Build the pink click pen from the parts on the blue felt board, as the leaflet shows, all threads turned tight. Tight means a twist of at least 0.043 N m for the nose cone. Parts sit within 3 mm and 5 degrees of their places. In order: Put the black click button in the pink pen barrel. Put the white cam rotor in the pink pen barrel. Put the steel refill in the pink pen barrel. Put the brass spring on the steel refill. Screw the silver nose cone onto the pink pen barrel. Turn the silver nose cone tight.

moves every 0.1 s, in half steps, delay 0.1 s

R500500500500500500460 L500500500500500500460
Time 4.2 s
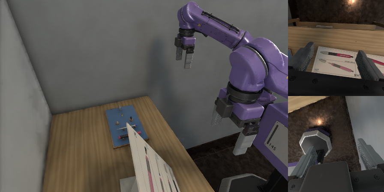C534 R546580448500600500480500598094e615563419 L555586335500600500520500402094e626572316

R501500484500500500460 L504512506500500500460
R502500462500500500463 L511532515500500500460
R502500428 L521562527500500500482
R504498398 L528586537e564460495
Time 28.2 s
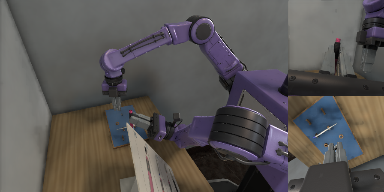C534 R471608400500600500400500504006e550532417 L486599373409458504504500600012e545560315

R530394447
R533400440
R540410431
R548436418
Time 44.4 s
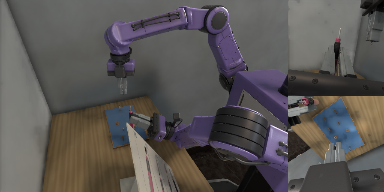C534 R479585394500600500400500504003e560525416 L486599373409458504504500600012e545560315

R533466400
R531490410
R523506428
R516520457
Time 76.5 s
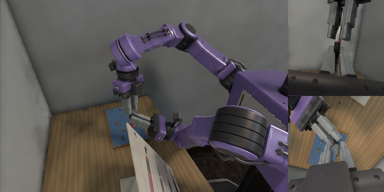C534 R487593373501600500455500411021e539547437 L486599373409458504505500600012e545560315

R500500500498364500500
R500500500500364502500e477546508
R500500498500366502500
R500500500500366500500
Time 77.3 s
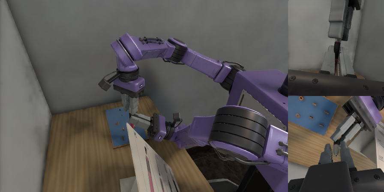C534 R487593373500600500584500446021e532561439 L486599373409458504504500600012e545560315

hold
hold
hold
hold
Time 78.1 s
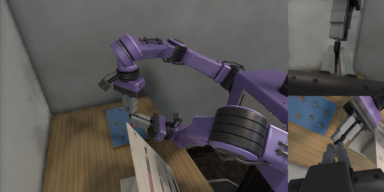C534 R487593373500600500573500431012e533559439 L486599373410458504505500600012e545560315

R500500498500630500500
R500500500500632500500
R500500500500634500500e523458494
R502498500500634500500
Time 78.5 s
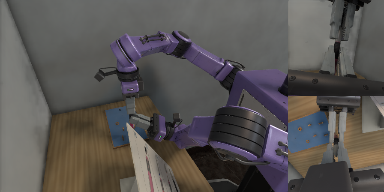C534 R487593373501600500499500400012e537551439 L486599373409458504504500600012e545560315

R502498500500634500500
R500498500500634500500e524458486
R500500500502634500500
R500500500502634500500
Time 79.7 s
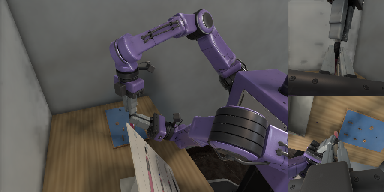C534 R487593373501600500435501576012e550532427 L486599373410457504505500600012e545560315

R500500500502634500500
R500500500502632500500
R502500500502632502500
R502500500502634502500
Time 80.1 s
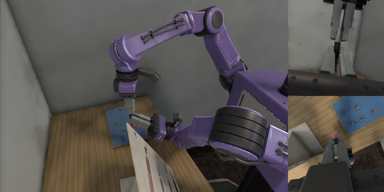C534 R487593373501600500524500597012e557527416 L486599373410458504505500600012e545560315

R502500500502634500500e527490453
R500500500500634500500
R500500500500634500500
R500500500502634500500
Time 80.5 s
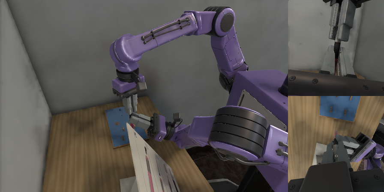C534 R487593373501600499588500547012e562526408 L486599373410458504505500600012e545560315

R502500498502632500500
R502500498502618500500
R500500498500600502500
R500500500500586500500
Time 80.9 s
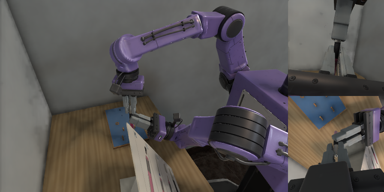C534 R487593372501600500596499473012e565526400 L486599373410458504505500600012e545560315

R500500500500578500500
R502500500502556500500
R500500500502530500500
hold
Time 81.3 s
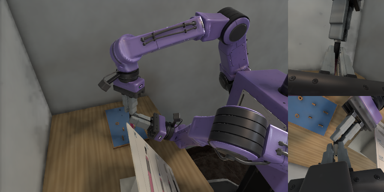C534 R487593372501600500580499440012e566527396 L486599373410457504505500600012e545560315

hold
hold
R502500502500500500514
hold
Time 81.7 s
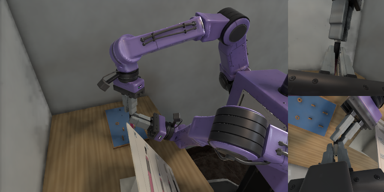C534 R487593372501600500580499439014e566527396 L486599373410458504505500600012e545560315

hold
R500498500
R500490500500494500500
R500468500500482500500
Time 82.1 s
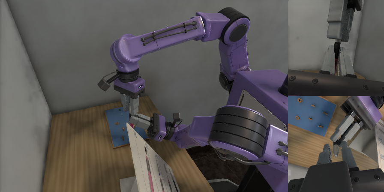C534 R487593373501600500580499440026e566527396 L486599373409458504504500600012e545560315

R500448510500464500534
R497436537500448500500
R494442568500438500500 L498502502499498494500
R489458599500436500500 L493512505499496480500
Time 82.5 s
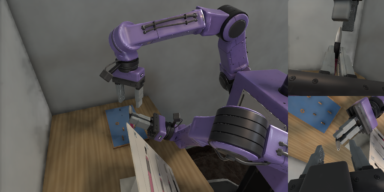C534 R487584376501600500592499460060e566526400 L486599372409458504504500600012e545560315

R487474617500438500500 L487522510500490462500
R488484623500442500500e496488583 L484536515501486441500e512474496
R489490613500448500500e496492580 L483544519501482429500e508478489
R491492590500458500500 L483550521504482420500e502488484
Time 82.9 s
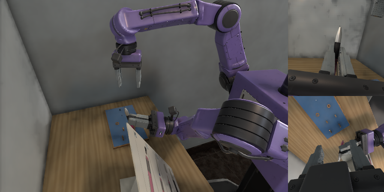C534 R484579399500600500600500501060e566522417 L483605375401488496496500600012e547556315

R493494562500470500500 L485550524508482418500e498498484
R497496533 L489550524510482418500e492512485
R500498512502494500500 L491548524512482417500e486526490
L493548523516482419500e484536498
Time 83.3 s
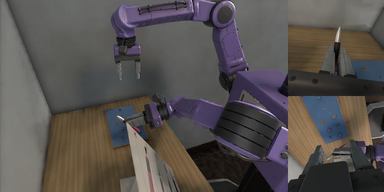C534 R483578408500600500599500515060e566522423 L481614379409539485484500599012e546558313

R500500498 L495546523518482420500e484544504
L500546524520482420500e486552516
L502548524521484426500e488556528
L501554522519486436500e491560536
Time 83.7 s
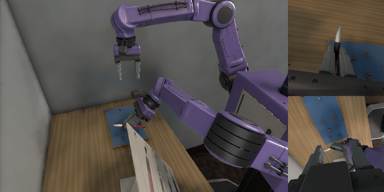C534 R483578407501600500599499515060e566522422 L480623383441579483472500596012e543567316

L501562520515490453500
L500562512508494474500
L499556504
L500544500
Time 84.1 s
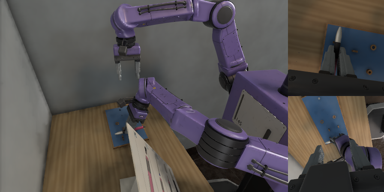C534 R483578407501600500599499515060e566522422 L480634386460591486468501595012e543575321

L500532498
L500518500
L500508500
hold
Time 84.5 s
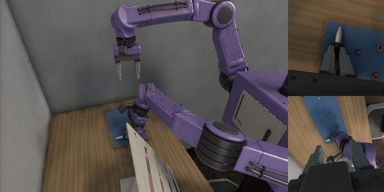C534 R483578407501600500599499515060e566522422 L480638386460591486468500595012e543577321

hold
L500500500500500500514
hold
hold
hold
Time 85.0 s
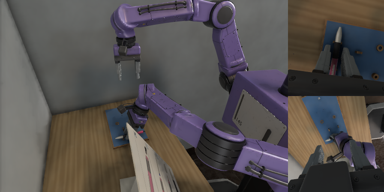C534 R483578407501600500599499515060e566522422 L480638386460591486468500595026e543577321

L500492500
L500476500
L504454497500500500534e501482492
L515432490e500468476
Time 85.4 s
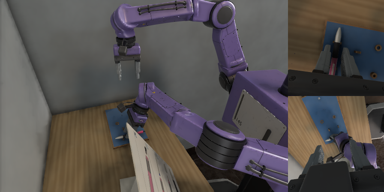C534 R483578407501600500599499515060e566522422 L480636386460591486468500595026e543576321

L527422480
L542424471
L548434467
L542450471
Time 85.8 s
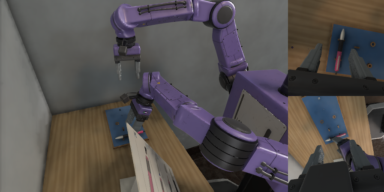C534 R483578407501600500599499515060e566522422 L485622382460590486468500595060e543569315

L531466479
L517484489
hold
hold
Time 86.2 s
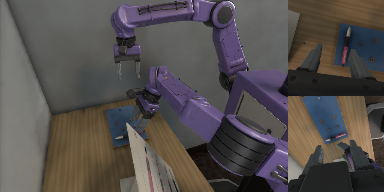C534 R483578407501600500599499515060e566522422 L490617379460590486468500595060e544562309

hold
hold
hold
hold
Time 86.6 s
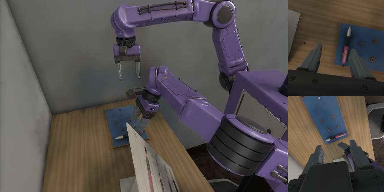C534 R483578407501600500599499515060e566522422 L490617379460591486468500595060e544562309

hold
hold
hold
hold
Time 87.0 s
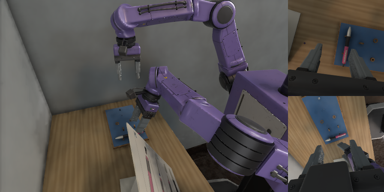C534 R483578407501600500599499515060e566522422 L490617379460591486468500595060e544562309

done
